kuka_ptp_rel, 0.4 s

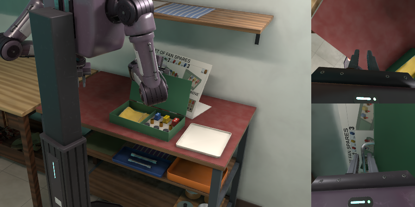R joints 3 16 -57 99 41 -30 101, 515 3 1034, 89 18 -41, -40 -8 -91, 20. L joints -52 7 9 129 -5 -69 56, 223 311 940, 14 16 -98, 77 -64 0, 20. Torso joints 938. Base. Camera -776 -1047 1702, 68 57 -46, 66 -75 3

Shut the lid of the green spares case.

R: PTP_REL {A1 0.06, A2 -0.13, A3 -0.04, A4 -0.42, A5 0.08, A6 0.67, A7 0.12}
R: GRIP(0.3)
